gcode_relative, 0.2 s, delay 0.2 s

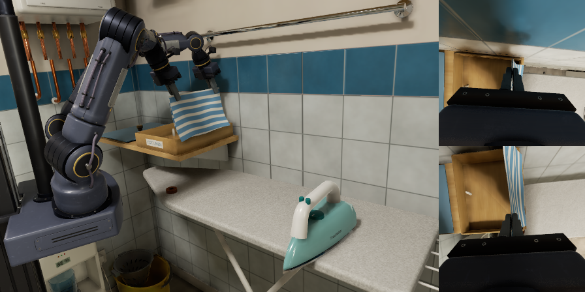R 456 73 1219, 40 15 -91, 34 -94 0, 3. L 657 148 1218, 40 14 -91, 34 -94 0, 3. Base. Camera 43 -1079 1354, 43 86 -27, 88 -47 -8

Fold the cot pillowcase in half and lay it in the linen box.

T1 G91 G1 X-1.6 Y4.3 Z-8.7 A0.0 B0.0 C0.0 S5.9
T2 G91 G1 X-1.8 Y3.0 Z-8.7 A0.0 B0.0 C0.0 S4.9
